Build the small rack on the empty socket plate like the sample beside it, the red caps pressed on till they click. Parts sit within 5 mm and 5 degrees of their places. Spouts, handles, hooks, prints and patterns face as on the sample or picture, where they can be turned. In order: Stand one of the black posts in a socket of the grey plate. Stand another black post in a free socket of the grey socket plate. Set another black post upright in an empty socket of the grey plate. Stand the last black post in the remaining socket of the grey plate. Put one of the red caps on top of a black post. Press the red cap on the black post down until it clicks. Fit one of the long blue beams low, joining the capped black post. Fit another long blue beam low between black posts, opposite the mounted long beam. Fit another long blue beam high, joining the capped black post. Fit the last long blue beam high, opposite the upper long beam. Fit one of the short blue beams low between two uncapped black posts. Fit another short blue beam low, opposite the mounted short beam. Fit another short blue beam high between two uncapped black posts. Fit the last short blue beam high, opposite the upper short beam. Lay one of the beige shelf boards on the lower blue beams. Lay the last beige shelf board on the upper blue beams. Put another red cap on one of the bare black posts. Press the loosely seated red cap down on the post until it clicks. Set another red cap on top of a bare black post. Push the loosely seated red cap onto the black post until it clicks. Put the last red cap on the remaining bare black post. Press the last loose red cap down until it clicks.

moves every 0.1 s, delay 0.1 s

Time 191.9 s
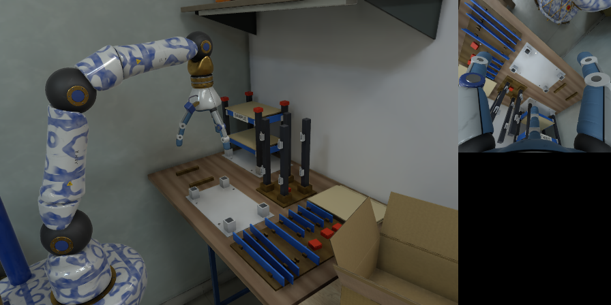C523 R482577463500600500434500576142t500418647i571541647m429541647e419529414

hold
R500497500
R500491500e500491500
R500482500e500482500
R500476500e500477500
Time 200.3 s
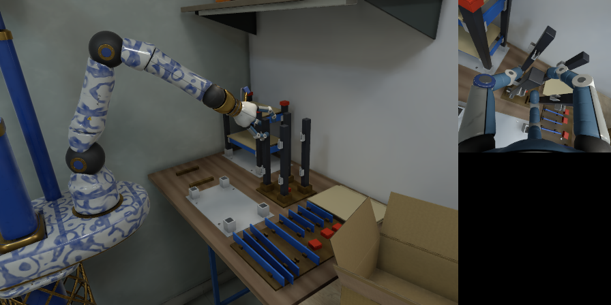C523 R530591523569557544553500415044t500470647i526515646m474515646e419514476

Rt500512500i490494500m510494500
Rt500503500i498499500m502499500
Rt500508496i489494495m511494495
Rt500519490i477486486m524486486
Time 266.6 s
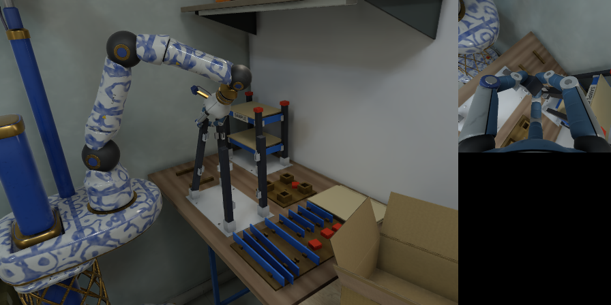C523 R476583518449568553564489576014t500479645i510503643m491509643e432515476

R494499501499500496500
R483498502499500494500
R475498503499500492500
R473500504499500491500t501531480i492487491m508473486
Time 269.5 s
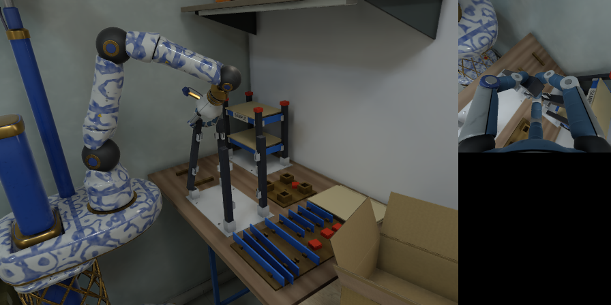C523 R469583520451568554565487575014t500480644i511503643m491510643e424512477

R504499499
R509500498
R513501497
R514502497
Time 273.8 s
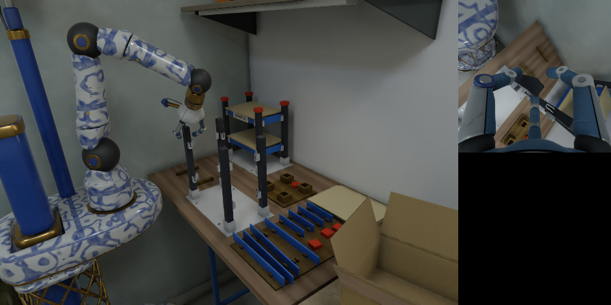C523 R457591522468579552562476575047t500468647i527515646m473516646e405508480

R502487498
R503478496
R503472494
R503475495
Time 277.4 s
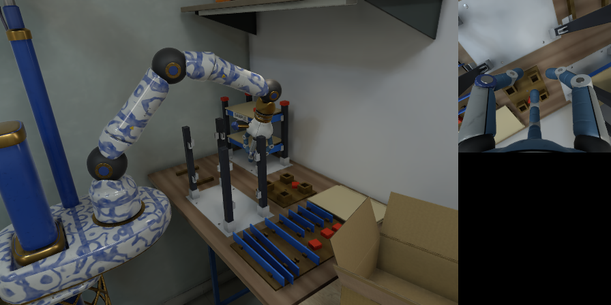C523 R525621516481597516532490594043t500470647i525515646m475515646e465531474

R552541516493493489500
R552541515493492489500
R550541515493492489500
R545537514494493490500
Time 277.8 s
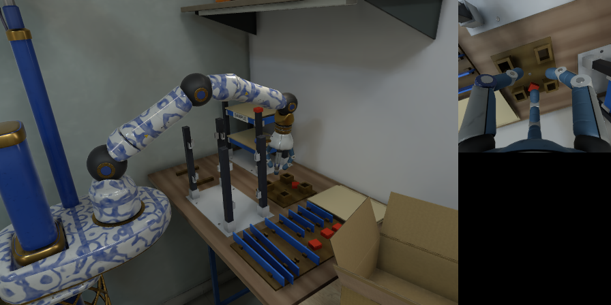C523 R544636521491599506521496598043t500470647i525515646m475515646e479553485

R538531512495495492500
R527521508497496493500
R517513505498497495500
R509505502
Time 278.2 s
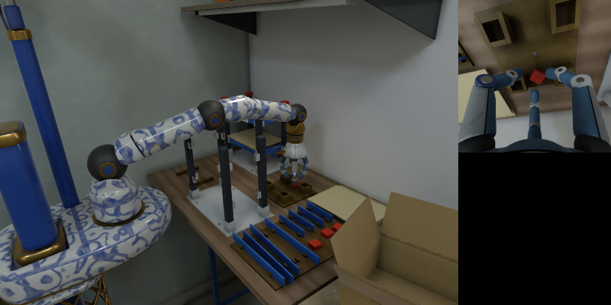C523 R557645524499600500515500599043t500470647i525515646m475515646e484571491

hold
hold
hold
R500500500
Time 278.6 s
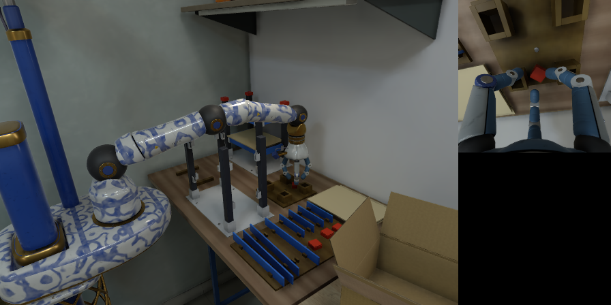C523 R558646524500600500515500599043t500470647i525515646m475515646e484573492

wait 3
R500503500
R499507499500501500500
R499513498
R499516497500501500500
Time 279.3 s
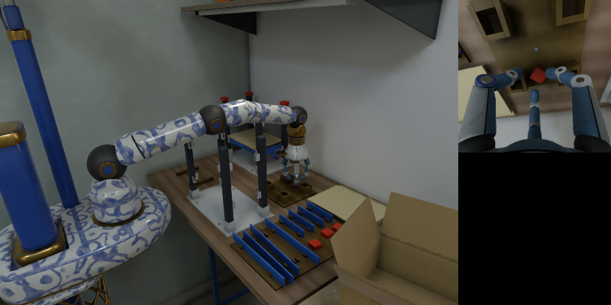C523 R557649524500600500516500599043t500470647i525515646m475515646e484573491

R499515497500501500500
R499510498
hold
hold
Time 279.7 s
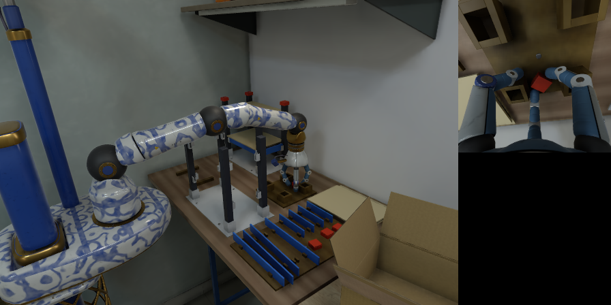C523 R557654523500600500516500599043t500470647i526514646m475515646e484574491

Ri500501500
R500500500t500505500i496499500m504498500
hold
Rt500505500i496498500m504497500
Rt500501500i499500500m501499500
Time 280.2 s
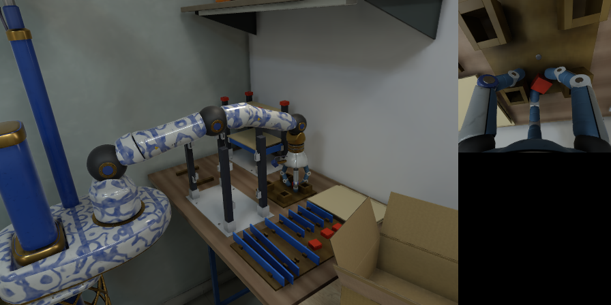C523 R557654523500600500516500599036t500475647i524513646m478513647e484574491

Rt500507497i491495496m509495496
Rt500514494i482490492m517490492
Rt500517493i478488489m521488489
Rt500511496i482493492m517492492
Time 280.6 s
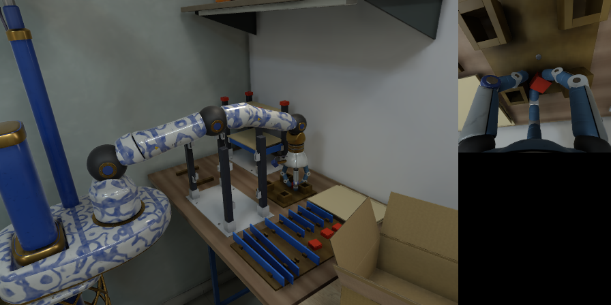C523 R557654523500600500516500599023t500483644i520507645m481508645e484574491

Rt500502499i486498495m514496494
Rt500495502i494503499m507500498
Rt500489504i502507502m499505502
R501497499
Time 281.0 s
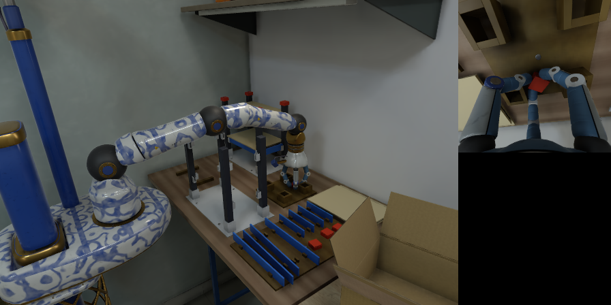C523 R557654523500600500516500599025t500483644i521509646m480509646e484574491

R501491499
R499482499i498501500
R497473498i497500500
R497480498500499500500
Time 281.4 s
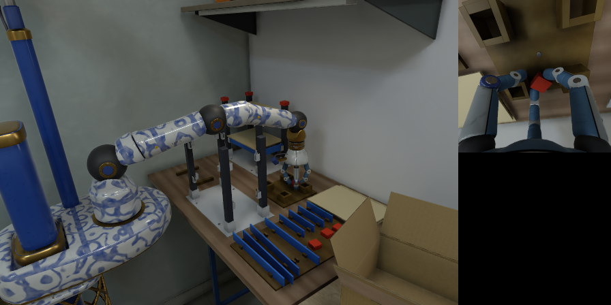C523 R557649523501600500517500599033t500476646i522512647m479512647e484570490

R499492499i497499500m501500499
Rt500501500m502500499
R500500500
Ri497499499
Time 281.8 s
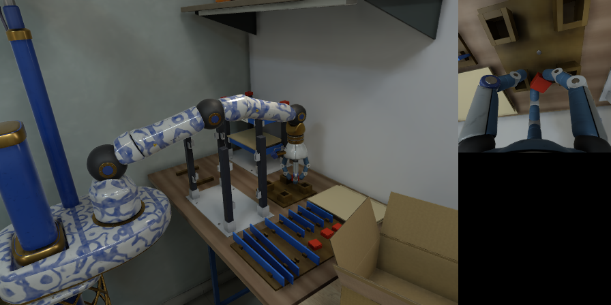C523 R556645523501600500516500599032t500477646i521512647m479512647e483568490

hold
R498493498500499500500m503499499
R491472490499496499500
R484452483498492498500
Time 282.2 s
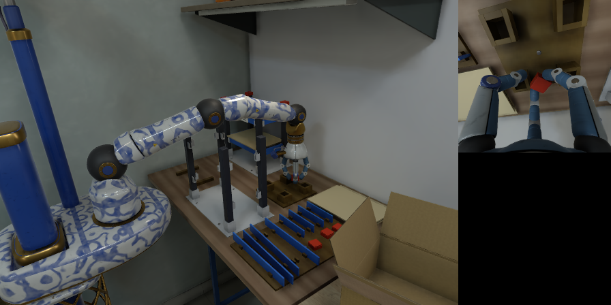C523 R556643522501600500514500599031t500477646i521512647m479512647e482562489

R480443478497490497500m504499499
R480444477497490497500
R480445476497490498500i496500498
R479444476497490498500
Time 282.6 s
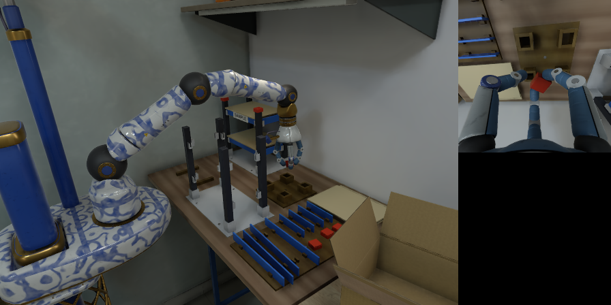C523 R548620513506600497501503600031t500477646i521511647m479512647e470539482

R479445476497490498500
R479445476497489498500
R479446475497488498500m504500499
R476449472497487497500
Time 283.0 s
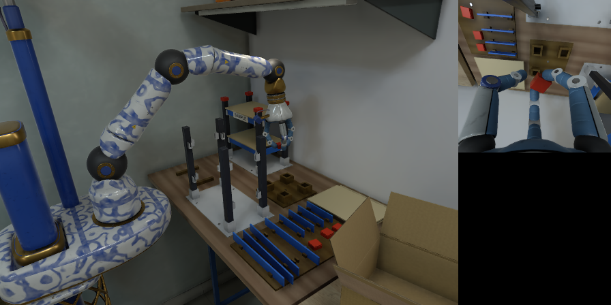C523 R537594501512599494483508598031t500477646i520512646m479512647e456524474

R473454468496484495500i496499499m505500499
R470461465496482494500
R471474466496481495500
R475486471497482495500m505499499
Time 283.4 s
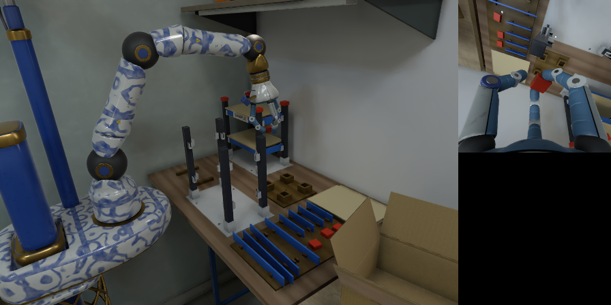C523 R527579489521598493464514592031t500477646i521512646m479512647e435512467

R483494480498487496500i496500499
R489498488498492498500
R496499495
Ri495499500
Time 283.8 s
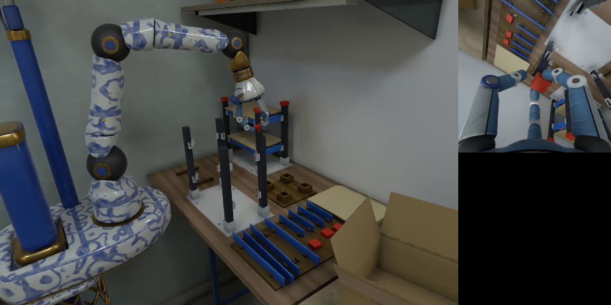C523 R520577482527596494449520584031t500477646i521512647m480512647e426509464

R500500500500500500500
hold
Ri495499498
hold
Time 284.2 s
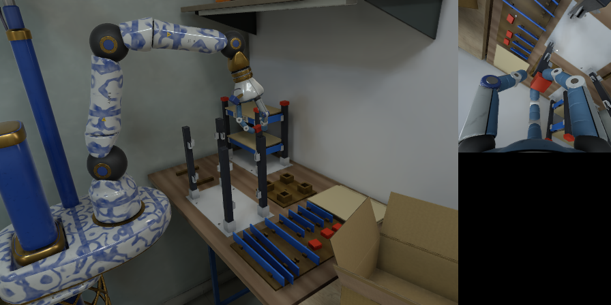C523 R520577482527596494449520584031t500477646i521512648m480512647e426509464

Rm505499498
Ri495500498
R500501499
R501506499501500501500i494500498
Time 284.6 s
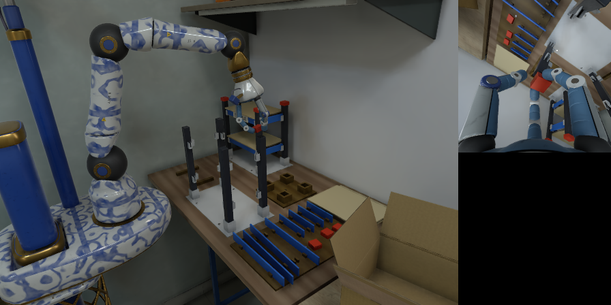C523 R520577482527596494449520584031t500477646i521512647m480512647e426509464

R501509499502500502500
R502510500
R503508500m505499498
R505505499i494499498
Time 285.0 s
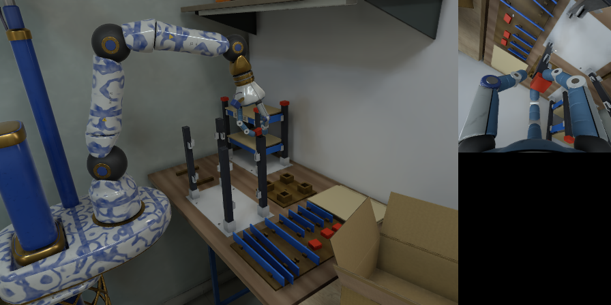C523 R521581482525597495449517584031t500477646i521512647m480512647e428510464

R507502498500500501500
R507501498501500504500
R505502499502500508500
R504505499503500512500
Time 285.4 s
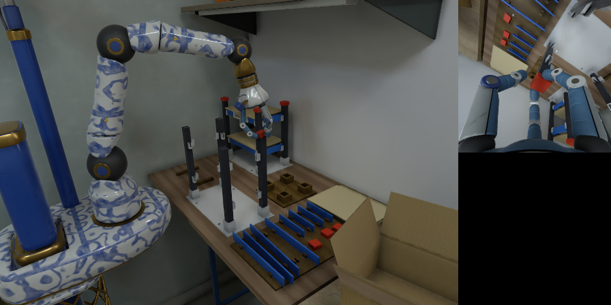C523 R523582481521598496448514584031t500477646i520512647m480512647e433511464

R502506500503500515500i494499497
R501506500503500514500
R500505500502500510500
R500502500501500505500i494499498
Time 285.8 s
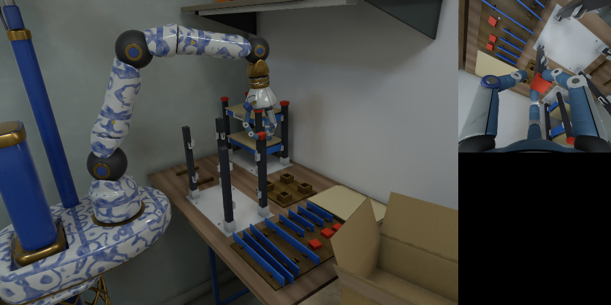C523 R523584481502600501447500584031t500477646i520512646m479512647e444516464

R500500500
hold
Ri494499499
hold
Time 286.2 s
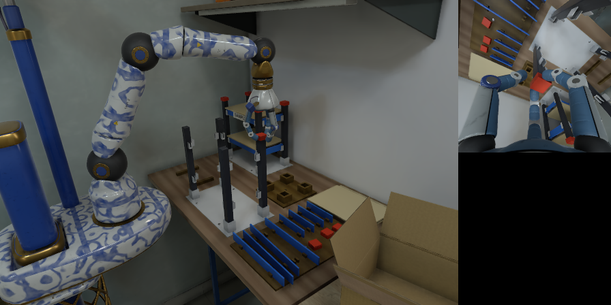C523 R523584481499600502446498584031t500477646i520512646m479512647e445516464

Rt500495500i498502499m502501499
Rt500493500i502503499m499503499
Rt500494500i503504499m498504499
Ri503503499m498503499
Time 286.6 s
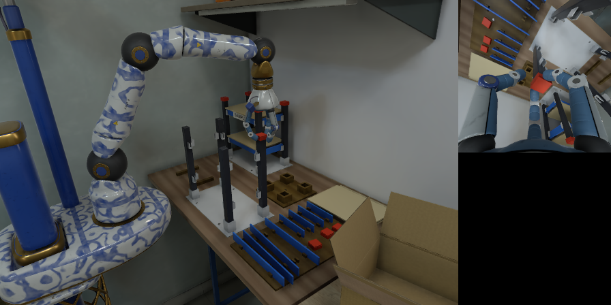C523 R523585481499600502447498584037t500472646i522514646m478513646e445516464

Ri503502500m497502500
Ri503500501m497500501
R500499500m497500501
R500496500
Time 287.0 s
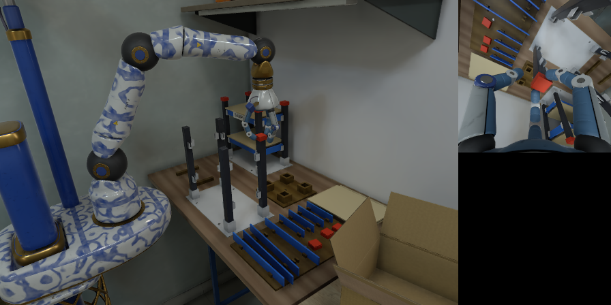C523 R523584481499600502447498584043t500470646i525516646m475515646e445516464

R500491501
R498488502
R497488504
R495492506499500499500
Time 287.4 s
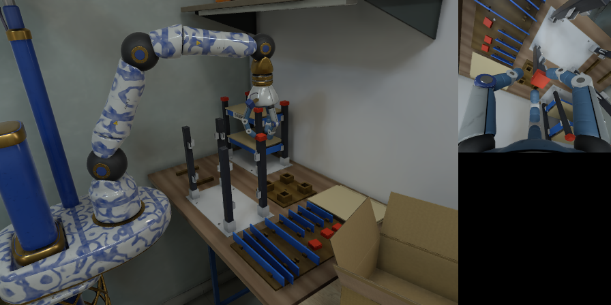C523 R523581482499600501447498585044t500470646i526515646m474515646e444516464

R496496506
R497499504
hold
hold
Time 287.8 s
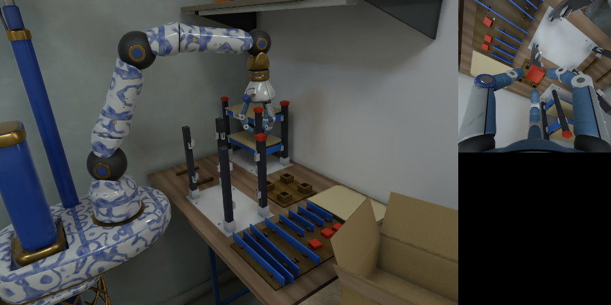C523 R521579484500600501446500584044t500470646i526515646m474515646e443515465

hold
hold
hold
hold
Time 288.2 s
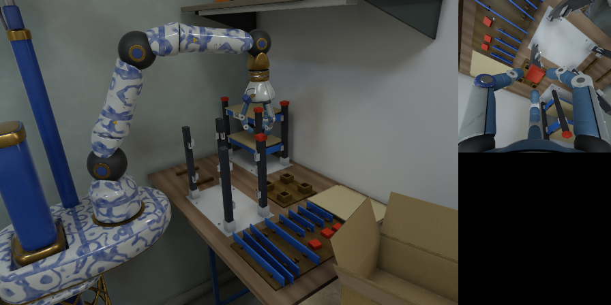C523 R521579484500600501447500584044t500470646i526515646m474515646e443515465

hold
Rt500503500i498498500m502499500
Rt500508500i493496500m507496500
Rt500512500i490494500m510494500
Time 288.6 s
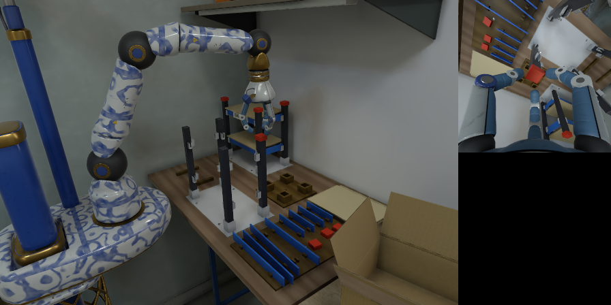C523 R521579484500600501447500584038t500474647i524514646m476514647e443515465

Rt500512500i490494500m510494500
Rt500511500i490494500m510494500
Rt500504499i495497498m505497498
Rt500513494i484490491m517490491
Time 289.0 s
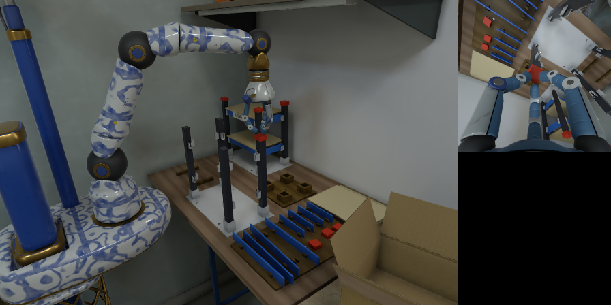C523 R521579484500600501447500584012t500487646i512507646m487508646e443515465

Rt500502500i498498500m503498500
Rt500507496i491495495m509495495
Rt500497502i504503503m496502503
R500500500t500501500i498500500m502499500
R500503500499500500500t500500501i500501501m500500501
R500507500
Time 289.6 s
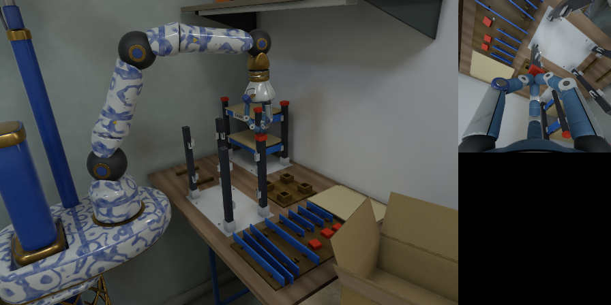C523 R521580484500600500447500585002t500491645i508504645m493504645e443515465

R500509501t500498502i502501502m497502502
R500508500t500498501
R500508500
R500511500t500497501i502501501
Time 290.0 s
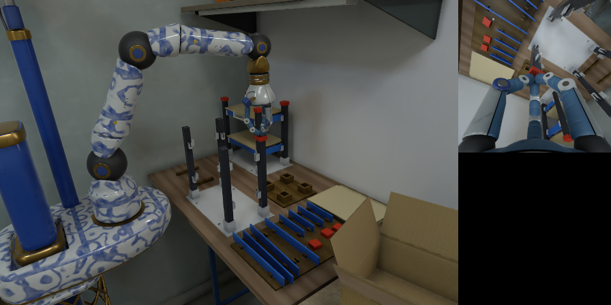C523 R521582484501600500447501585002t500491645i508505646m492505646e443515465

R501514500t500496502i503501502m497502502
R501516500i503502502
Rm496502502
Rt500495503i504502503m496502503
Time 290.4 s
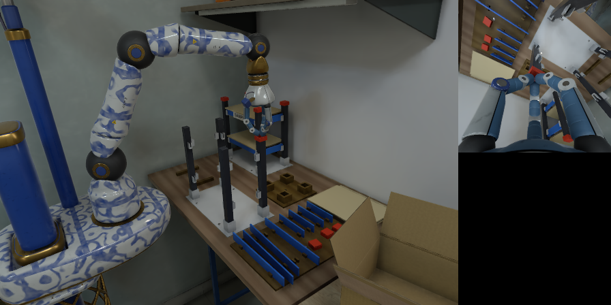C523 R521582484502600500447501585003t500491645i508505645m492505645e443515465

Rm495502503
Rt500494503i505502503m495503503
Rt500490503i509505503m491505503
R501512501t500486504i512506504m488507504
R501507500t500485504i513507504m487507504
R501498500t500484505i514508505m486508505
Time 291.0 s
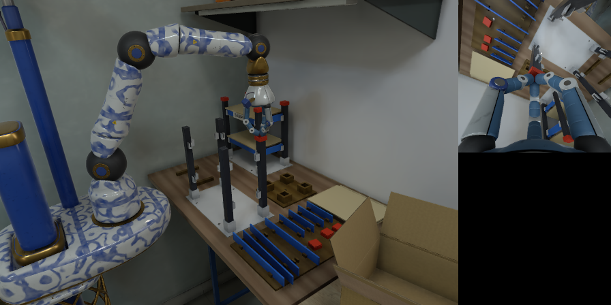C523 R521582484501600500447501585008t500487645i511505645m489506645e443515465

R501489500t500486505i513508505m487508505
R500486500t500499500m490505503
R499488500t500507498i498499499m502499499
R500494500i493496498m507496498
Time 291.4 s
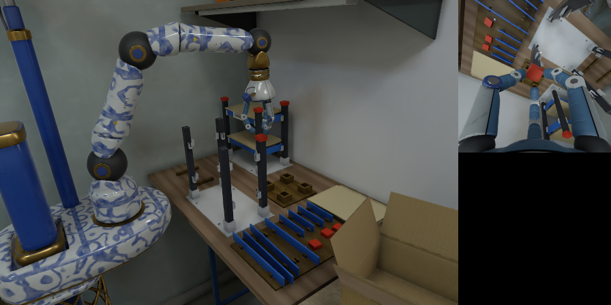C523 R521577484500600500447500585029t500480647i521512648m479512648e443515465

Rt500505499i493496498m507496498
hold
Ri498499499m502499499
hold
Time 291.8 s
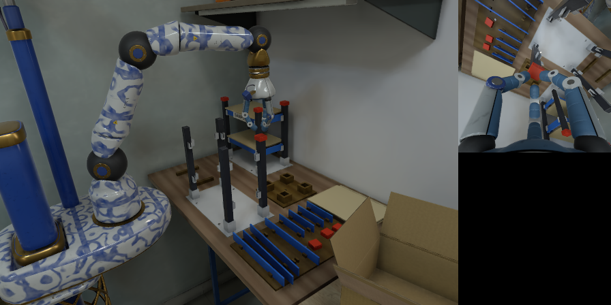C523 R521577484500600500447500584019t500483647i515509647m484509647e443515465

B498496500
B495490500
B492482500
B489476500
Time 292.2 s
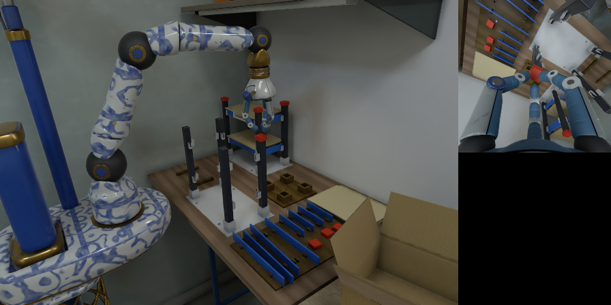C523 R522577480500600500447501585018t500483647i515508647m485509647e443515461

B486470500
B483465500
B482461500
B481459500
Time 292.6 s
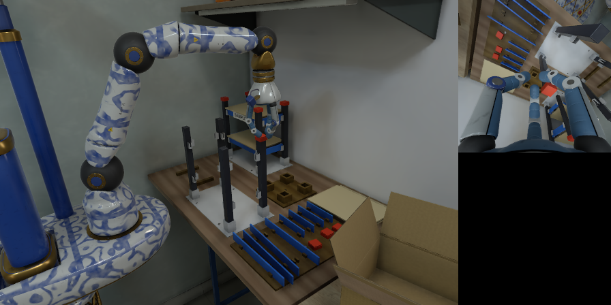C523 R524577464500600500447500584018t500483647i515508647m485509647e445515445

B480457499
B480457499
B481459500
B482462500
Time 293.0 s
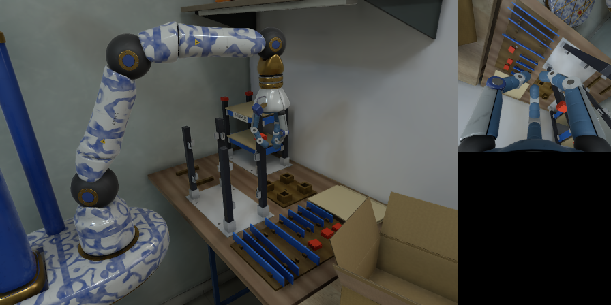C523 R527577444500600500447500585018t500483647i515508647m485509647e448515425

B484466500
B486471500
B489478500
B492484500
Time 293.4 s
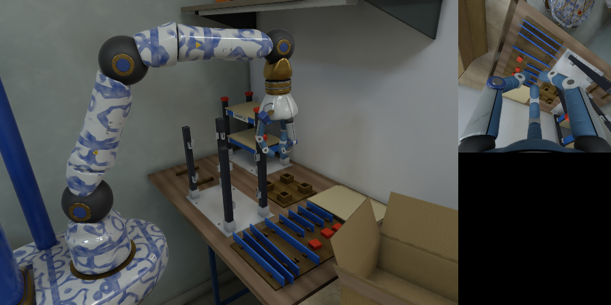C523 R528577430500600500447500585018t500483647i515508647m485509647e450515411

B496492500
hold
hold
hold
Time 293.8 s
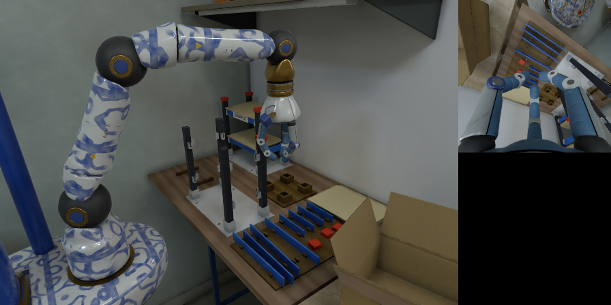C523 R528577428500600500447500585018t500483647i515508647m485509647e450515409

hold
hold
hold
R500501500500501500500
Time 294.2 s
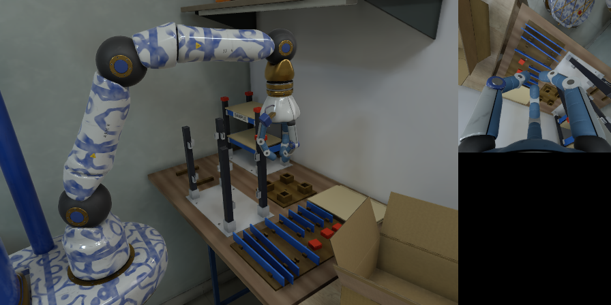C523 R528577428500600500447500585018t500483647i515508647m485509647e450515409

R501506501500504500500t500498500i502501500m499501500
R502513504500509500500
R503525508500517500500
R504536510500525500500
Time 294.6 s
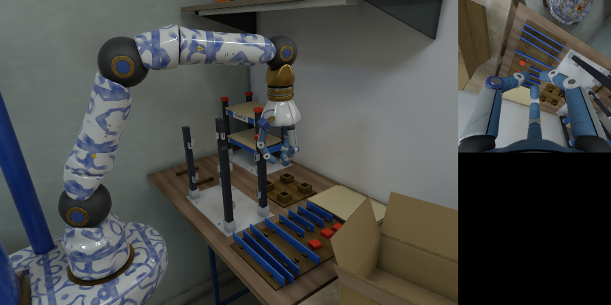C523 R529585430500600500463500593022t500481647i517509647m484509647e451516410

R506545512500530500500
R506548514500532499500
R506549514500533499500
R506549514500534499500
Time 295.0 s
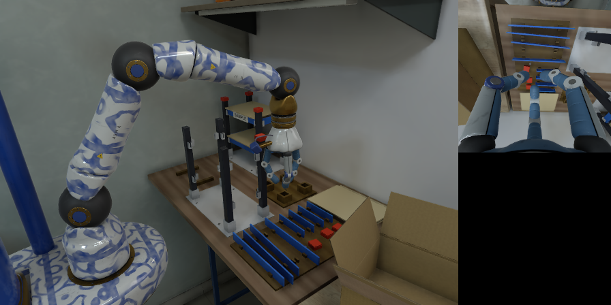C523 R532606436500600500510500599022t500481647i517510647m484510647e457519414

R506551513500534500500
R506550513500534500500
R506550514500534499500
R506549514500534499500
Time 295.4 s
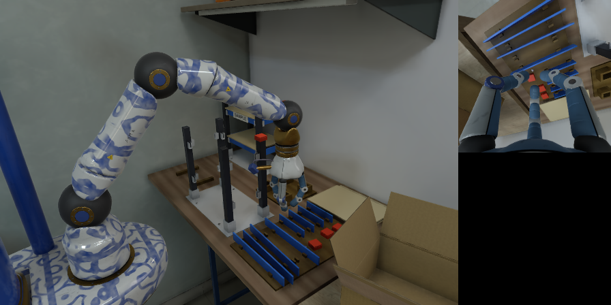C523 R535627442499600499557501582022t500481647i517510647m484510647e466527420

R505546513500531499500
R505541511501528499500
R504530508500521499500
R502519505500513499500
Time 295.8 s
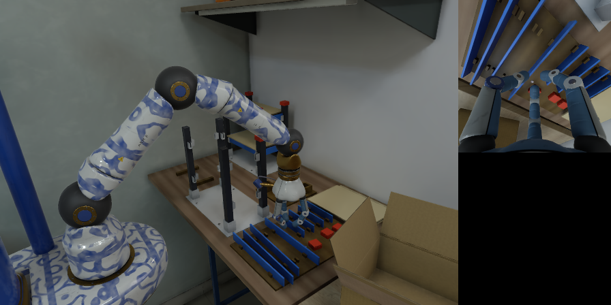C523 R537642446500600500581501558022t500481647i517509647m484510647e473535427

R500508503500506499500
R500502501
hold
hold
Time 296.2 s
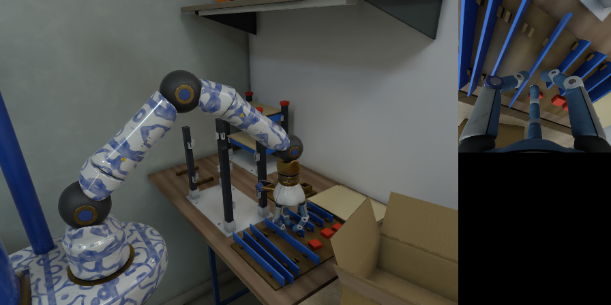C523 R538644446500600500584500554022t500481647i517509647m484510647e473536428

hold
hold
hold
hold
